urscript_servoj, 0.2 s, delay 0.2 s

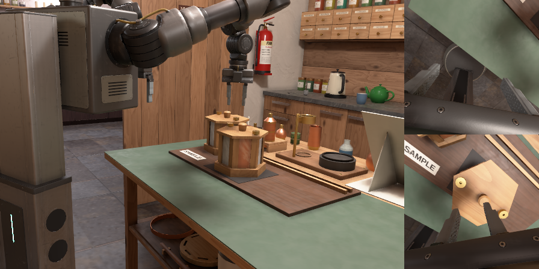R joints 120 38 -122 105 -72 19 129, 520 -306 1069, 1 0 -100, 43 -90 0, 42. L joints 126 -5 -104 128 -55 18 -136, 317 -3 1075, 0 0 -100, 0 -100 0, 110. Torso joints 777. Base. Camera -670 -883 1252, 83 50 -23, 52 -85 3
servoj([2.0984, 0.6584, -2.1221, 1.8381, -1.2538, 0.3354, 2.2462]) # right
rq_move(157) # right
servoj([2.1907, -0.0789, -1.8124, 2.2299, -0.9612, 0.3177, -2.3799]) # left
rq_move(0) # left
set_torso([0.777])
set_base([0.000, 0.000, 0.0000])

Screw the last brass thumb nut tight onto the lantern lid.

servoj([2.1979, 0.7643, -2.1502, 1.9336, -1.3025, 0.3720, 1.9859]) # right
servoj([2.1918, -0.0771, -1.8121, 2.2301, -0.9615, 0.3190, -2.3811]) # left
set_base([0.000, 0.000, 0.0001])
